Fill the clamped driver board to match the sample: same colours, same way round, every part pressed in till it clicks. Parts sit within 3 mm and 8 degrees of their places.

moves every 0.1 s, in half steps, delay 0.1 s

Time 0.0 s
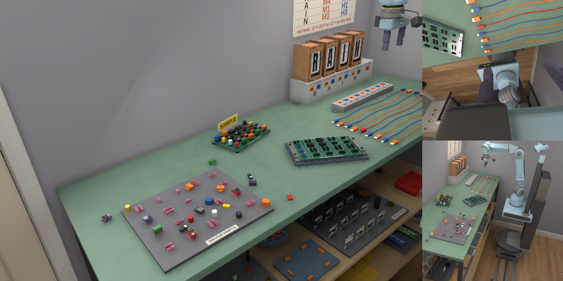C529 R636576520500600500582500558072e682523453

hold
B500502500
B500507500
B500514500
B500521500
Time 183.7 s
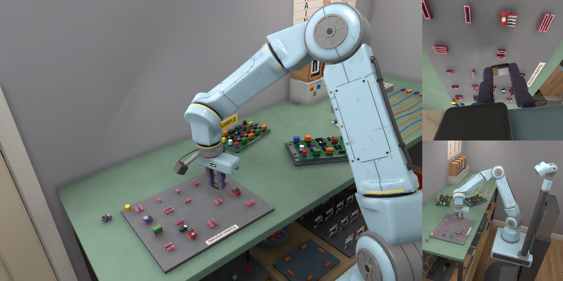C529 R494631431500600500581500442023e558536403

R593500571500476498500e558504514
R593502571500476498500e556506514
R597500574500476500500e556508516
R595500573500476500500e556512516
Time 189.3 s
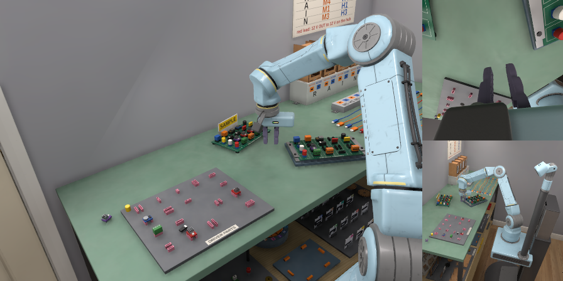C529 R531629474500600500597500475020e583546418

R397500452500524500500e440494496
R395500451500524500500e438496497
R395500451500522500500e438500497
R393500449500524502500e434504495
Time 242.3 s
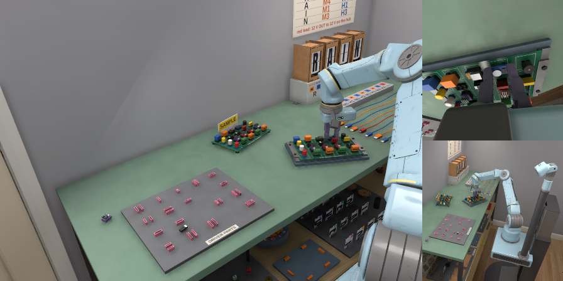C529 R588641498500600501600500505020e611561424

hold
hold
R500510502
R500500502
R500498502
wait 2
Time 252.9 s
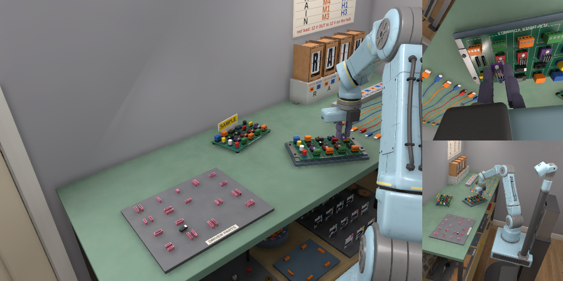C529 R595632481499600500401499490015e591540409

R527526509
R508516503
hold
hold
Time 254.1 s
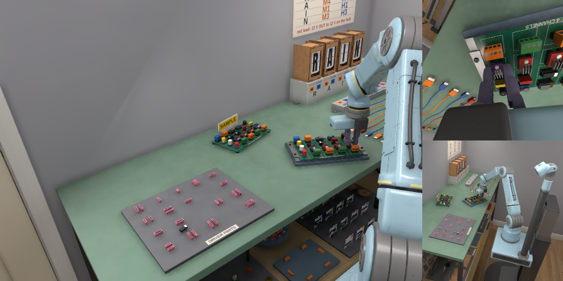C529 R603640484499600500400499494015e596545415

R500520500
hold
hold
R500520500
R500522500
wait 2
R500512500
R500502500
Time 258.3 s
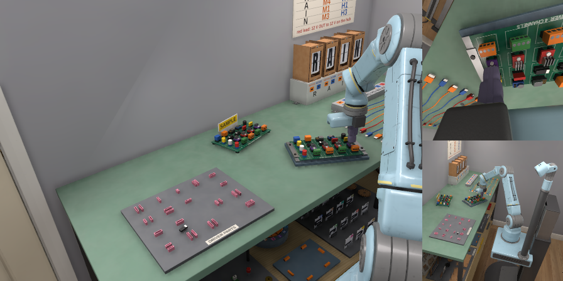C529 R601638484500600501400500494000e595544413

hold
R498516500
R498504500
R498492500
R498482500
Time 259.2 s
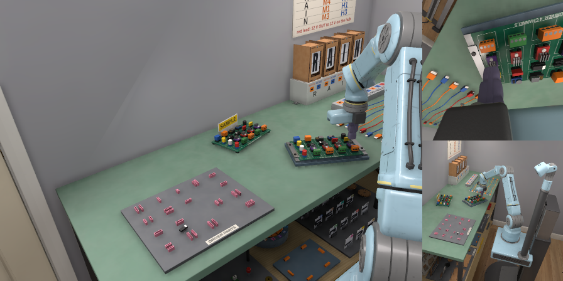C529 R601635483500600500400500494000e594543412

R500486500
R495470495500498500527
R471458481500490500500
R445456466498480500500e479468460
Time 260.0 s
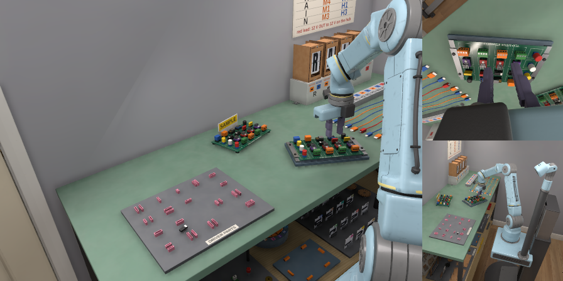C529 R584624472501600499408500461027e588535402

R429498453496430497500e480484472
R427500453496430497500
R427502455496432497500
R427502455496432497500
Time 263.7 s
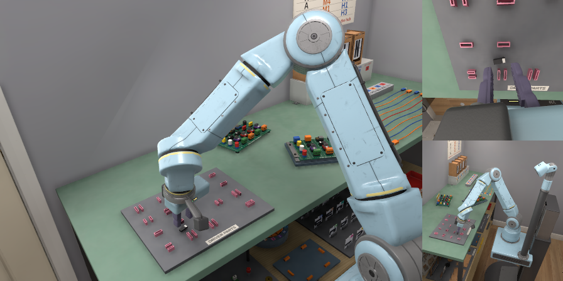C529 R471637399485598514569500572027e544539402

R497524504
R497518504
R500512502
R501506504
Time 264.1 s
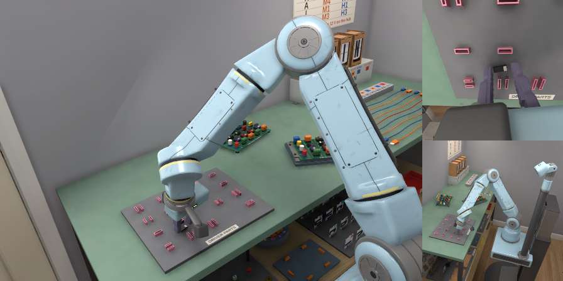C529 R470643400485598514569500572027e541541404

R502502502
hold
R500500500500500500473
hold
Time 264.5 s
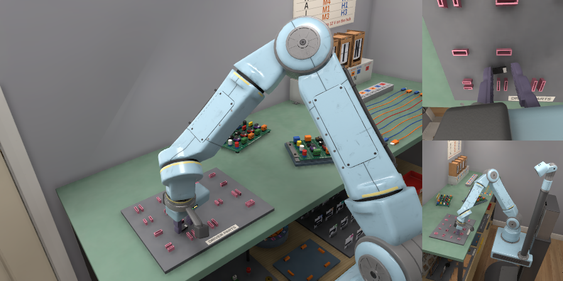C529 R471643400485598514569500572027e541541404

hold
hold
hold
hold
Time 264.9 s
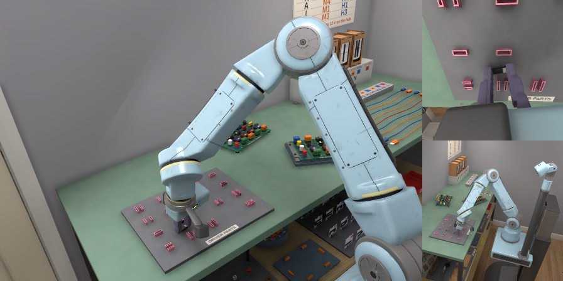C529 R471643400485598514569500572020e541541404

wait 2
R500486500
R504470503500502500500e521488496
R521454518500512500500e541478487
R541448534500524500500e557470477
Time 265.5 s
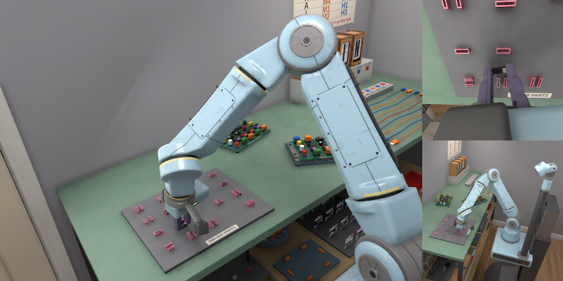C529 R471640400485598514569500572019e543540403

R555458544500540502500e555468473
R562476553500556500500e544474471
R562486553500566500500e529480473
R558492551500568500500e520484477
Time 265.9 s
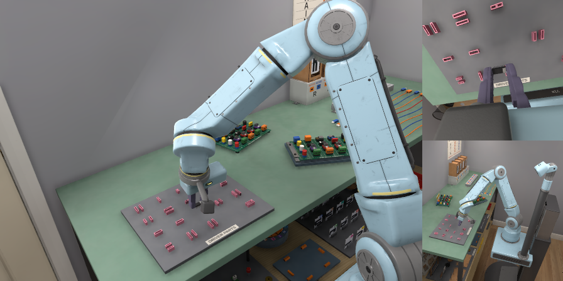C529 R482631410489598518587500548019e554534398

R557496548500566500500e515488484
R558500549500568500500e514494488
R557500548500568500500e511496494
R557500548500570500500e511498498
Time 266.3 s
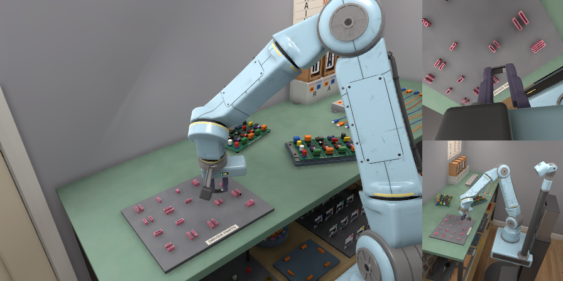C529 R493630420498598521600501505019e558531394

R558498549500570500500
R557500548500566500500
R558500549500568498500
R557500548500568500500
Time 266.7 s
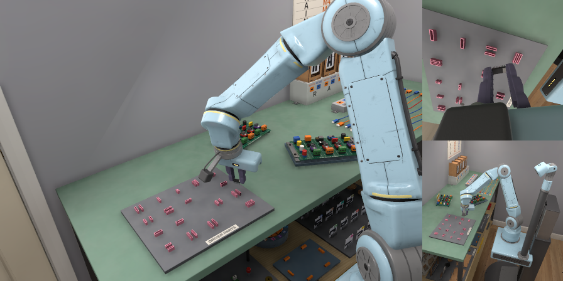C529 R507630432510598518585501448019e561531394

R557500548500568500500
R557500548500568500500e515508521
R557500546500566500500e516510523
R558500549500566500500e514510523
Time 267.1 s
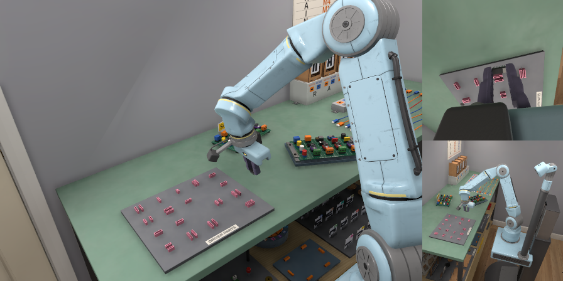C529 R518630441517598511553500415019e563532397

R557500548500566500500e512510522
R557500548502566500500e514512525
R557500548502568500500
R557500548500568500500
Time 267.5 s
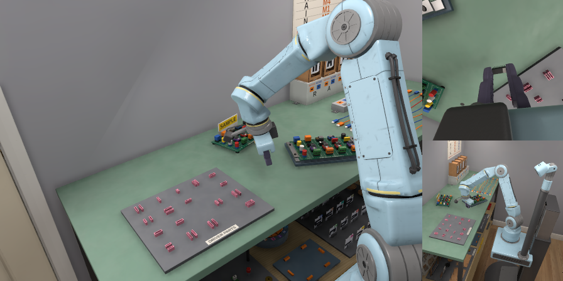C529 R532630453520598500498500400019e566534402

R557500546500568500500
R557500546500566500500
R557500548502566500500
R558502549502568500500e525522533
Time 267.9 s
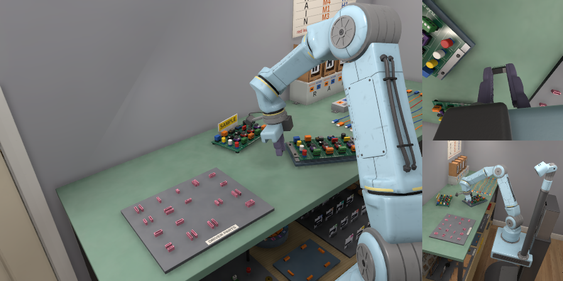C529 R544630464518598489449500414019e569537408

R557502548500568500500
R558502549500568500500
R560504551502566500500
R564506552502564500500
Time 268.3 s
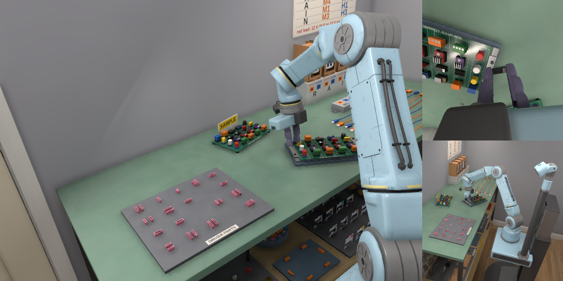C529 R555630474511598483416500446019e573542415

R564512554500552500500
R562518551500538500500e530538540
R542524536502520500500
R520524516502508500500
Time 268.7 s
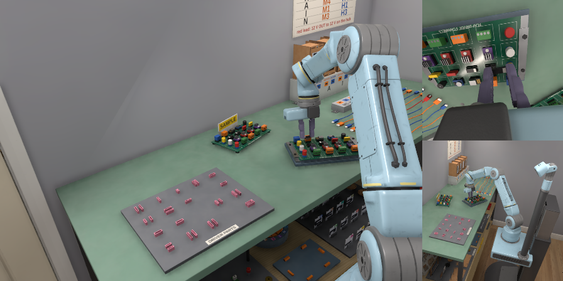C529 R571633487502598479400500490019e579550423

R503514505
hold
hold
R500510500500500502500
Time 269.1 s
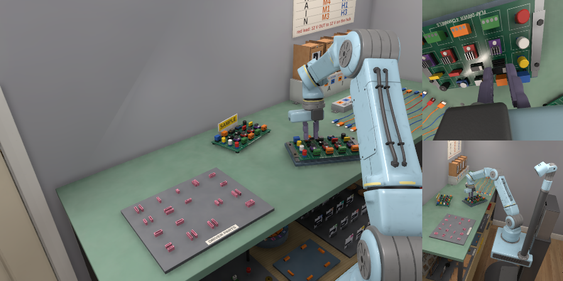C529 R573636489501598480400500494019e580552425

R500518500
R500518500
R500512498
R500512500
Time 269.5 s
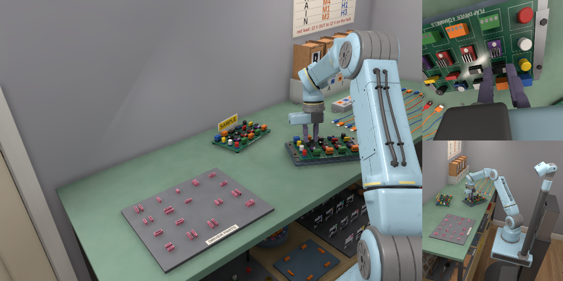C529 R573639489500598479400499494020e580553426

R500516500
R500520500
R500522500
R500520500
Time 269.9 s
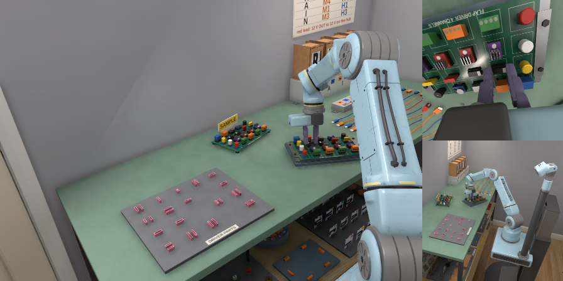C529 R573640489500598480400499494019e581553426

hold
hold
R500518500
R500520500
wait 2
R500510500
R500500500
R500498500
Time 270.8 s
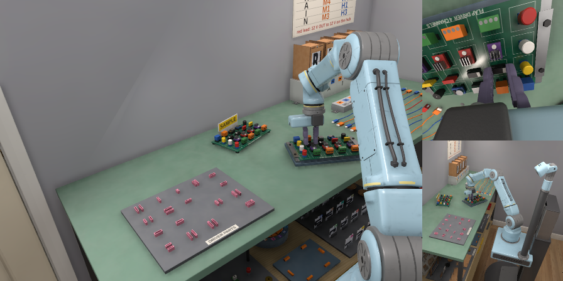C529 R573641489500598480400499494019e580553426

hold
hold
hold
R500498500500502500510
R500498500500500500505
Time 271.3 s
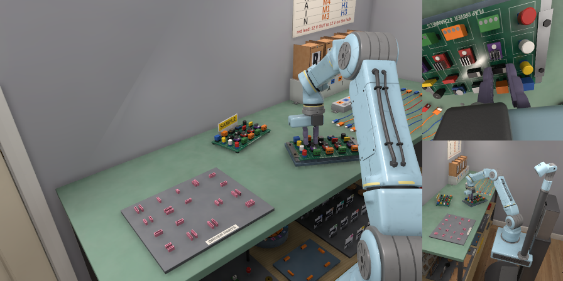C529 R573640489500598480400499494019e580553426

hold
hold
hold
R500500500
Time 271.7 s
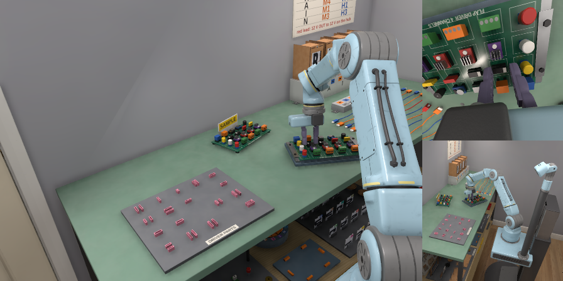C529 R573640489500598480400499494025e580553426

R502498500
R502486500
R502468500500502500540
R502440500500500500540e505482483
R500418500500500500540
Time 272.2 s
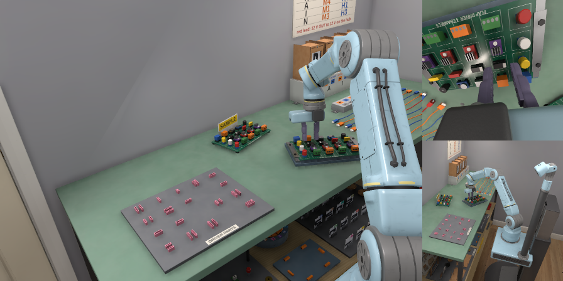C529 R574635489500598480400499495030e580552425

R500408500500500500536
R498412500
R500436500
R500462500
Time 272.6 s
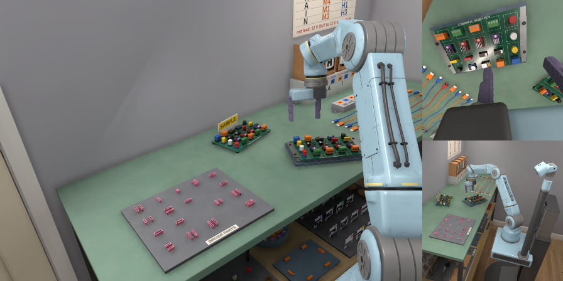C529 R574616489500598480400499494072e579547420

R500484500
hold
hold
hold
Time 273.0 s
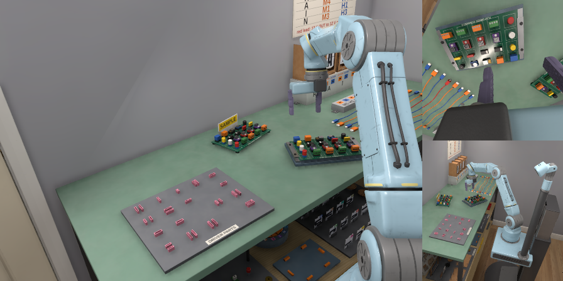C529 R574613489500598480400499494072e579546419

hold
hold
hold
hold
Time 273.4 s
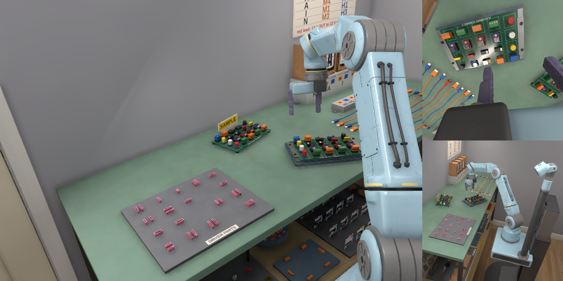C529 R574613489500598480400499494072e579546419

hold
hold
hold
hold
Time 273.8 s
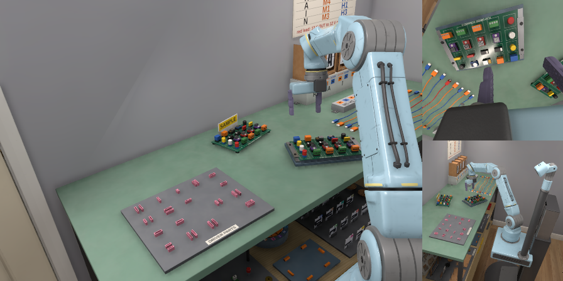C529 R574613489500598480400499494072e579546419

done
